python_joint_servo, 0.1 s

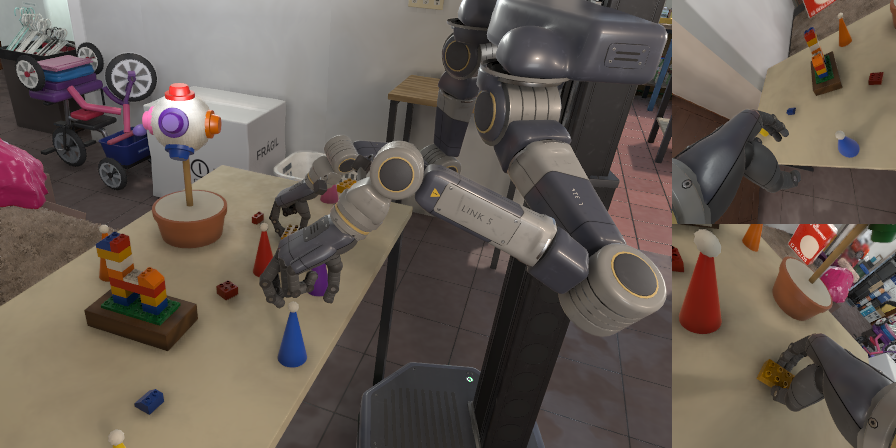R joints 45 12 -75 98 -12 -72 41, 464 -98 770, 0 0 -100, 99 -11 0, 26, tips 15 25 124, 24 66 125, 7 66 125, -10 43 56, -22 42 51. L joints 105 62 -83 122 56 -75 20, 377 390 951, 0 -1 -100, -99 -17 0, 56, tips 15 -11 124, 24 -82 125, 7 -82 125, -10 -40 66, -21 -39 60. Torso joints 574. Base. Camera 316 1010 1422, 3 -87 -49, -100 -6 5
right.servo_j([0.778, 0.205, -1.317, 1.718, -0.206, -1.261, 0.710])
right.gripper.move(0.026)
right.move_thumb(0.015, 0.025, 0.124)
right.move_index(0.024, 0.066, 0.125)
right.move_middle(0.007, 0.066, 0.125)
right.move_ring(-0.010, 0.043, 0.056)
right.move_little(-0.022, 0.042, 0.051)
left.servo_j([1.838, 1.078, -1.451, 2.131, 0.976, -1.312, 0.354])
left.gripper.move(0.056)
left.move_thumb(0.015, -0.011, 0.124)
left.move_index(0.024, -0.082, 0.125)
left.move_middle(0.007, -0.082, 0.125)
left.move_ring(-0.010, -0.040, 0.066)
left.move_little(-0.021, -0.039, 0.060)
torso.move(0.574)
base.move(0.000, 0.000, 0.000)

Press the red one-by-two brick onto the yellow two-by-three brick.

right.gripper.move(0.025)
right.move_thumb(0.015, 0.023, 0.124)
